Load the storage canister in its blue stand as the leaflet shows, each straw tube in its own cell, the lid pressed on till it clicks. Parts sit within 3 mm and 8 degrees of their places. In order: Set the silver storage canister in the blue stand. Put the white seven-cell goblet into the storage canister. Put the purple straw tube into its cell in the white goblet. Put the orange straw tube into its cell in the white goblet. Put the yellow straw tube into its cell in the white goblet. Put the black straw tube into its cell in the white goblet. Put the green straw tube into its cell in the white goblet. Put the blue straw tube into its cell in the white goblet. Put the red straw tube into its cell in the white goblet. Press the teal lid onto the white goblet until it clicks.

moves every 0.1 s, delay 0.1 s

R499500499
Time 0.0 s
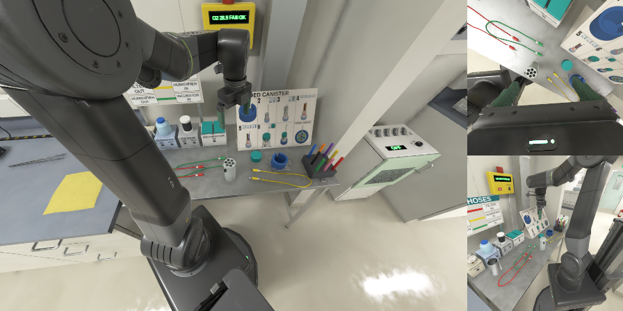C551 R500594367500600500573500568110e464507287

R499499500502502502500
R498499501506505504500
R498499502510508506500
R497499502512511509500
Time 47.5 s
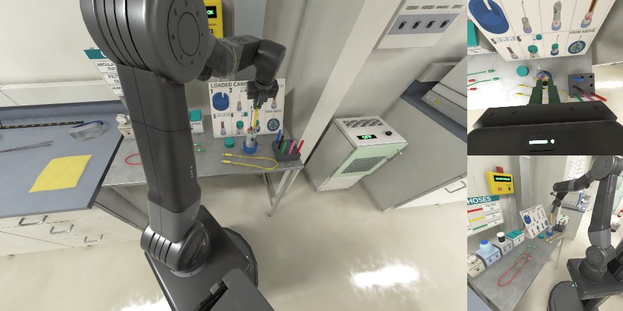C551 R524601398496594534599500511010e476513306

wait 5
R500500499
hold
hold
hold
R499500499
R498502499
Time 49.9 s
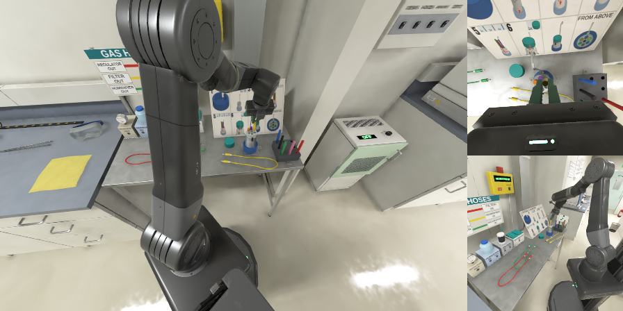C551 R524622397496594534599500511010e480517314

R499514499500500500510
R499507499500500500508
hold
hold
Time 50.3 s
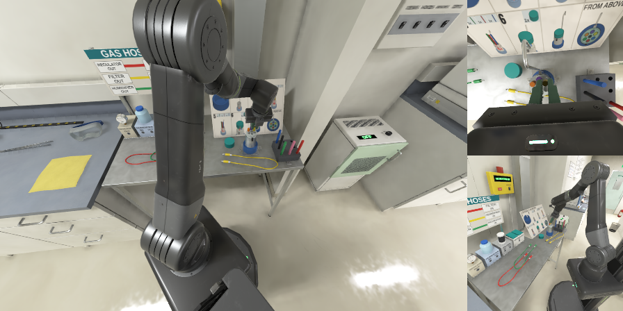C551 R525629397496594534599500511010e481519318

hold
hold
hold
hold
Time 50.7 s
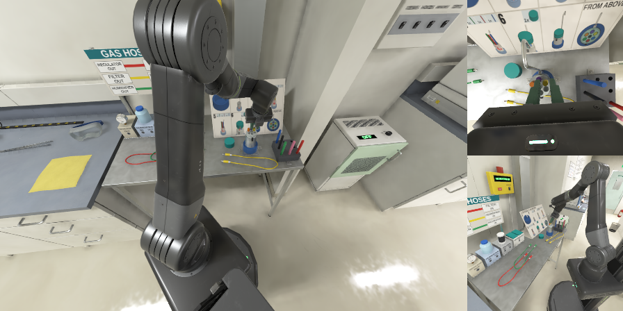C551 R525629397496594534599500511018e481519318

R505494497
R513490494500500500503
R526493490
R536499487500500500504
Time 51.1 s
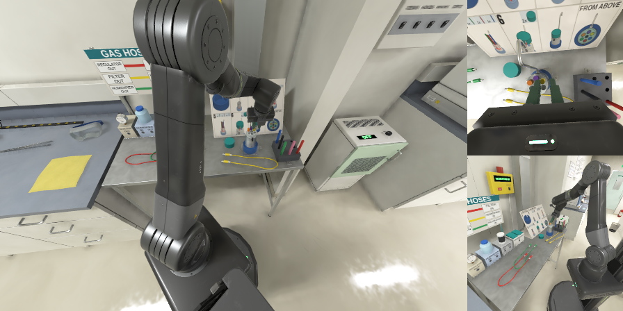C551 R527627396496594534599500511018e482518317

R541502486
R542502485
R541502486
R537502487
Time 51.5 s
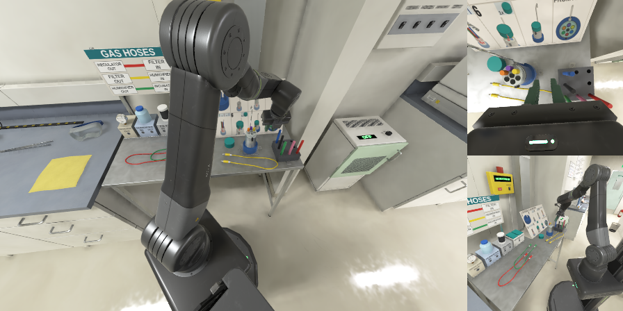C551 R544628391496594534599500511022e490521317

R530503489
R522504491
R511503495
R503501498
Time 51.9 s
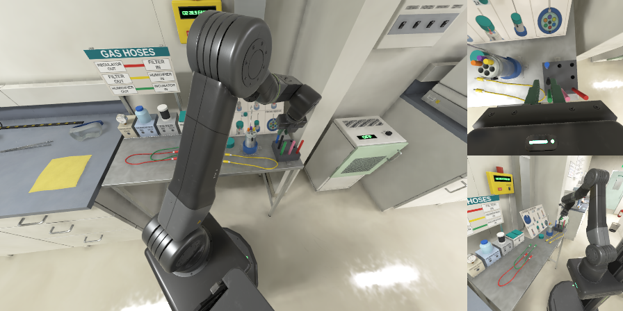C551 R558629386496594534599500511022e498524317

hold
R499500500
hold
hold
R499506500
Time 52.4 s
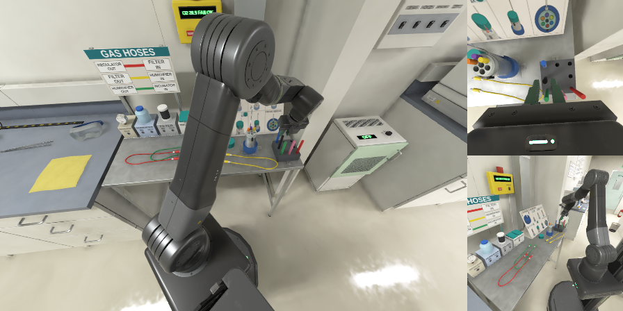C551 R559630386496594534599500511022e499524318

R499511500
R498511500
R498507500
hold
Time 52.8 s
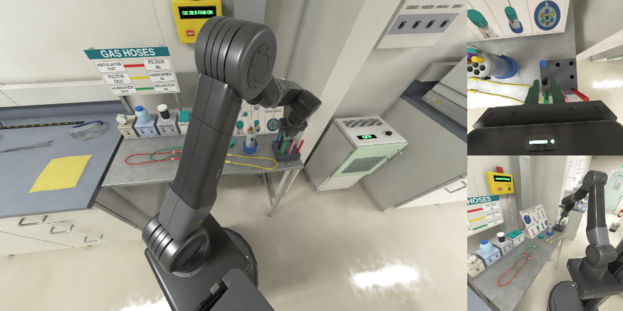C551 R559634386496594534599500511022e500525319

hold
R499499499500500500478
hold
hold
hold
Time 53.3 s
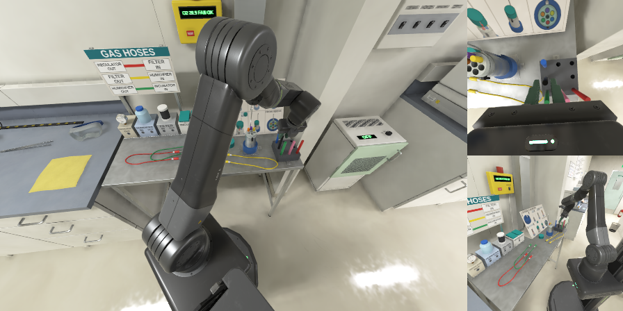C551 R559634386496594534599500511012e500526319

hold
hold
R499488500
R499474500
R498460499
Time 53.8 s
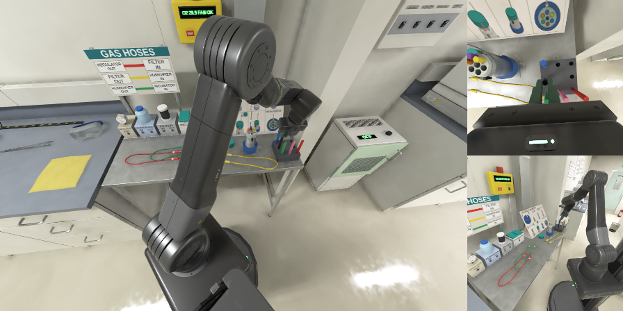C551 R558631386496594534599500511010e499525318

R495453499
R487452498
R477456496
R464467495
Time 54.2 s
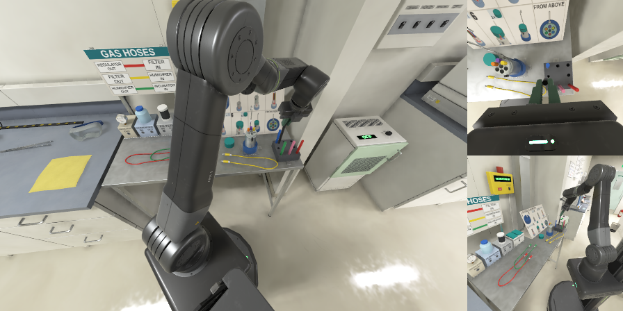C551 R555612386496594534599500511010e493519312

R455477495
R450483500
R451485507
R456487517
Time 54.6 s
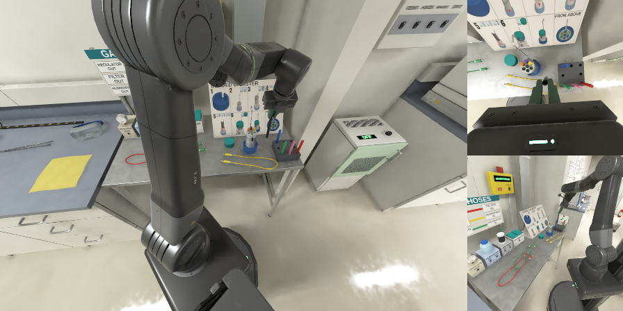C551 R536602385496594534599500511010e480513303

R463489523
R474497522
R483506515
R492507507
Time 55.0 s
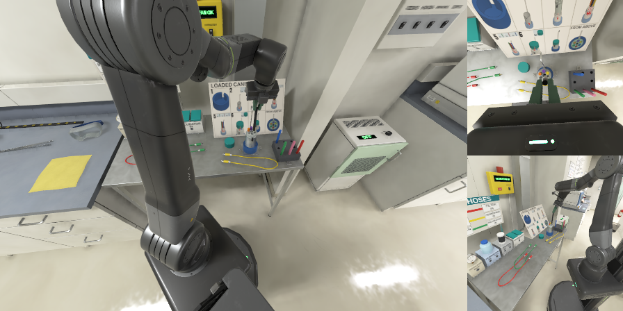C551 R523599394496594533599500511010e474512302

hold
hold
hold
R499500499
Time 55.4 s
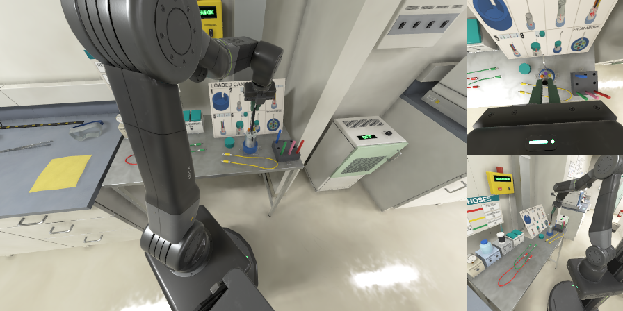C551 R522601395496594534599500511010e474512304

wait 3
R499500499
R499502499
R499504499
R499505499
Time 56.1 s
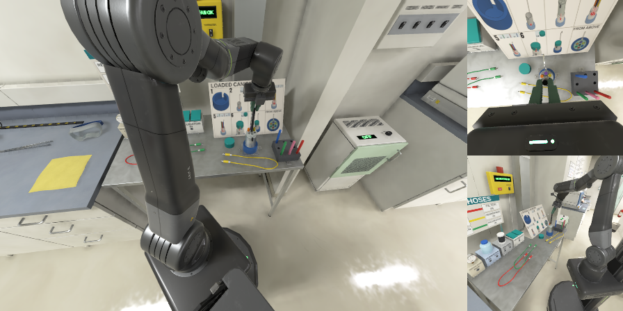C551 R521601395496594534599500511010e474512304

R499504499
hold
hold
hold
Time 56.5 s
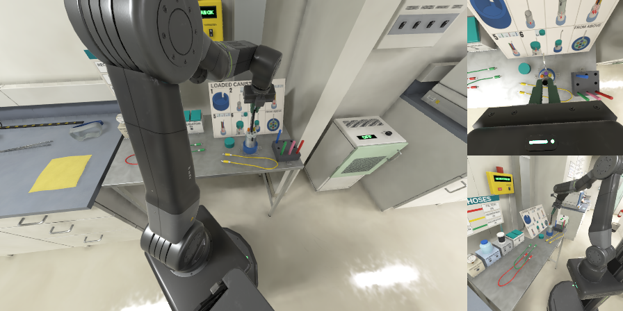C551 R521603395496594534599500511010e474512304

R499512499
R499525499
R500538500
R500542500
R499540499
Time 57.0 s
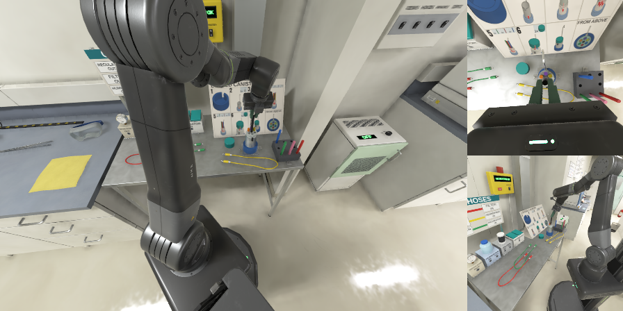C551 R521613395496594533599500511010e476514308

R499532499
R499522499
R499514499500500500510
R499507499501500500508
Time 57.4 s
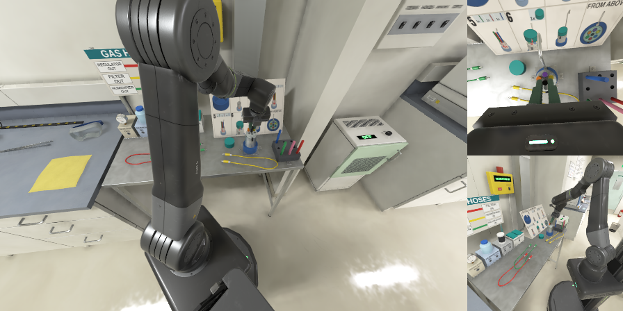C551 R521627395496594533599500511010e479517314

hold
hold
hold
R500499499
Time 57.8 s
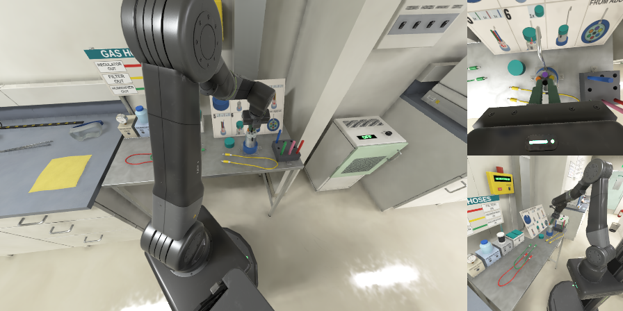C551 R521629395496594534599500511010e480517315

hold
hold
hold
hold
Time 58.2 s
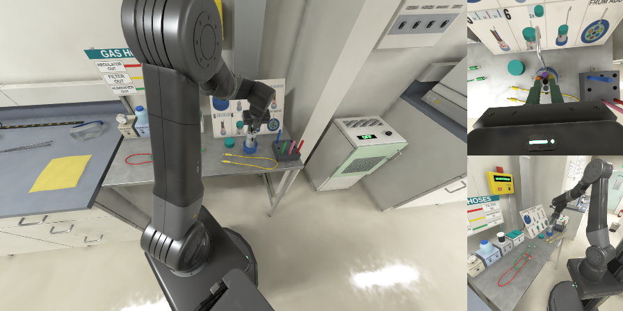C551 R522629395496594534599500511018e480517315

hold
hold
R507495495
R518491490500500500503
R531493484
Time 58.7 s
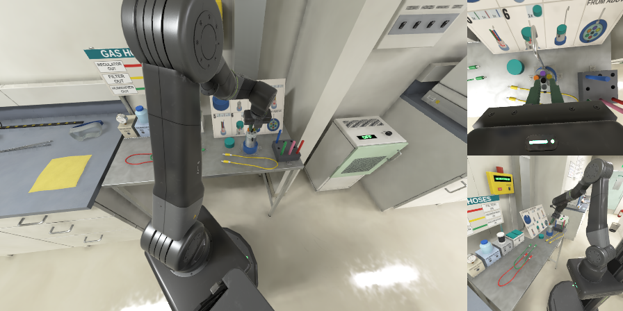C551 R524628393496594534599500511018e480517315

R540498479500500500504
R545501477
R545502477500500499505
R544502477
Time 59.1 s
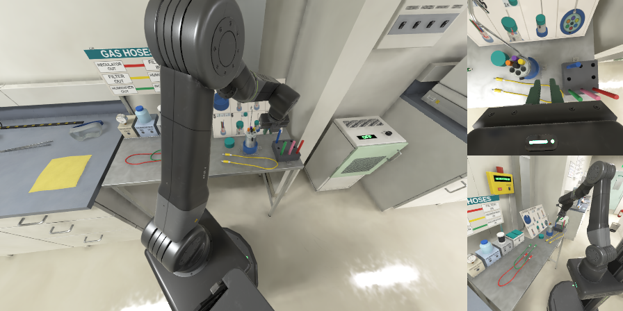C551 R541627385496594534599500511018e487518313

R542502478
R534503482
R524504487
R512503493
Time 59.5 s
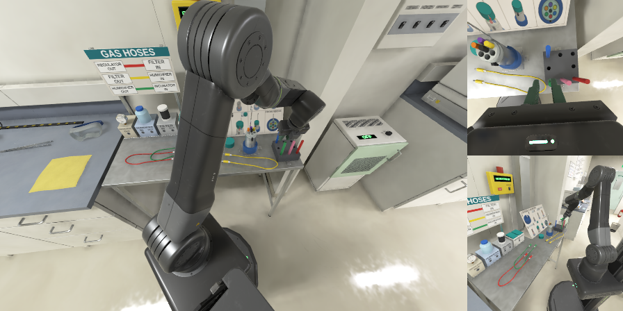C551 R558629377496594534599500512023e496520312

R504501498
R500500500
hold
hold
R498506500
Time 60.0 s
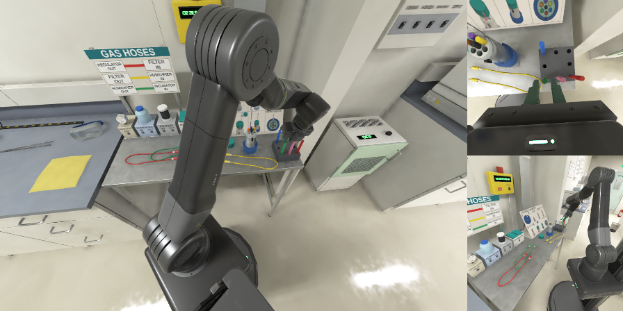C551 R560630376496594534599500512023e498521312

R498512500
R499511500
R499506500
R499503499
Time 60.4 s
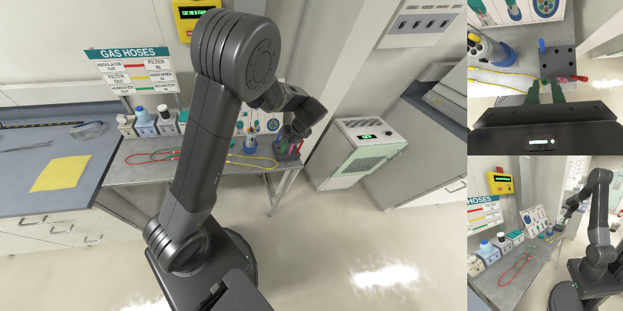C551 R560634376496594534599500511023e500523313

hold
hold
R498499500500500500477
hold
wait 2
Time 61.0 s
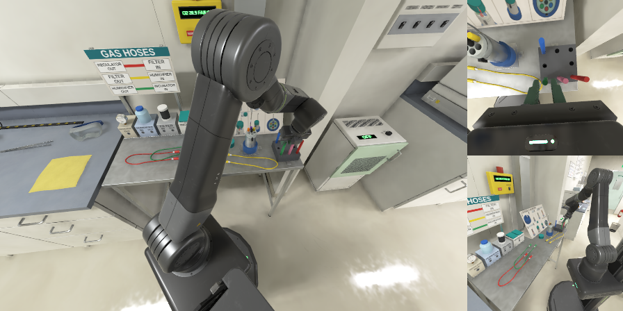C551 R560634376496594534599500511023e500523314

hold
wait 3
R499487500
R499472500
R497457499
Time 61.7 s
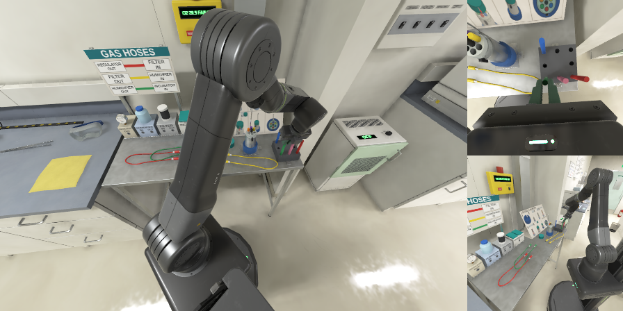C551 R560632376496594534599500511010e499522313

R493449499
R482450500
R469457501
R457470502
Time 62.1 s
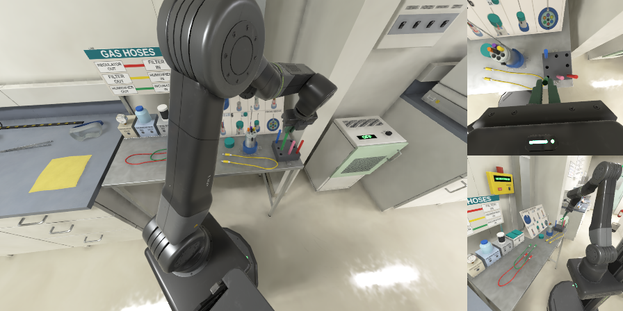C551 R556613376496594534599500511010e491516306

R449480504
R447485510
R449486518
R455487527
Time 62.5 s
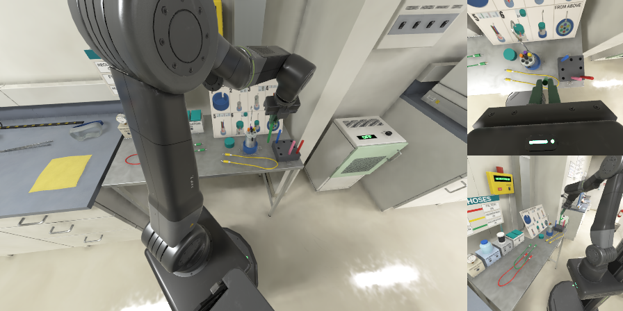C551 R537602378497594534599499511010e478511298

R462489531
R472498527500500501500
R481506518
R490506509
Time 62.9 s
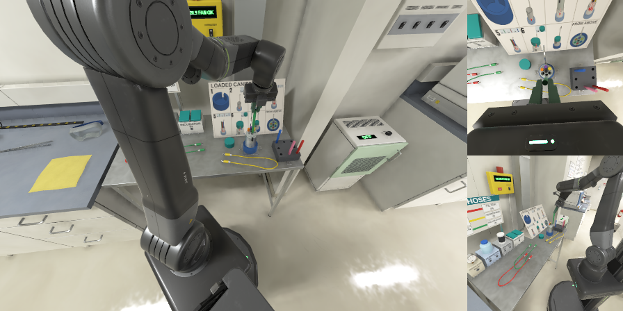C551 R521599390496594534599500511010e473510299

R496502502
R499500499
R500500499
hold
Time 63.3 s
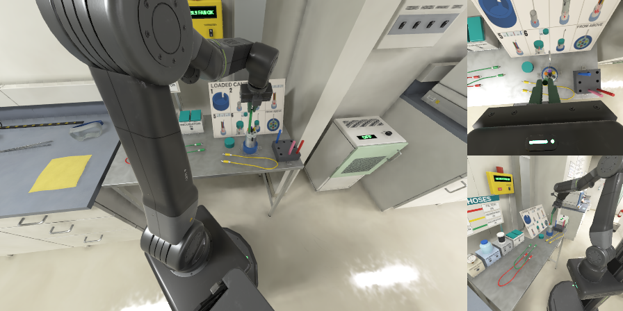C551 R518601392496594534599500511010e472511301

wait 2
R499500499
R499503499
R499505499
R499505500
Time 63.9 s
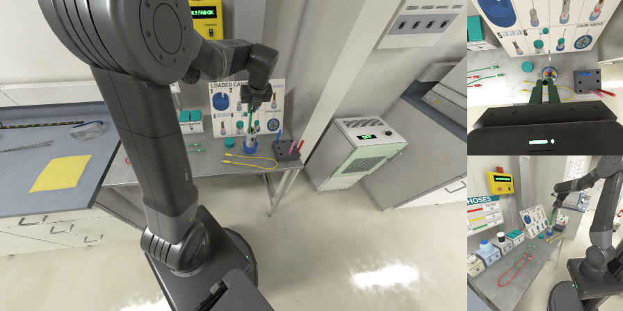C551 R518602392496594534599500511010e472511301

R500503500
hold
R499500499
hold
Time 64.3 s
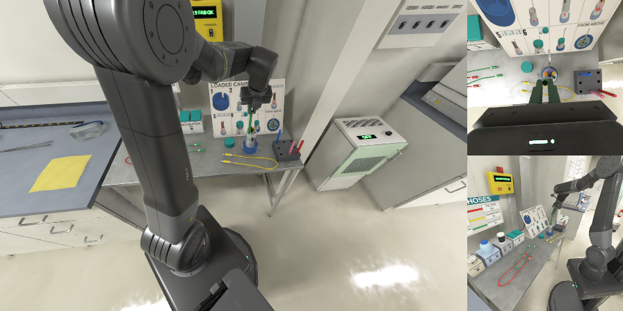C551 R518603392496594534599500511010e473511301

hold
R499512499
R500525499
R500537500
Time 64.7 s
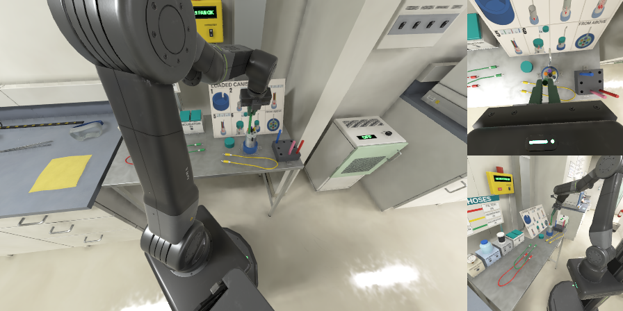C551 R518607392496594534599500511010e473511302

R500543499
R499540499
R499532499
R499522499
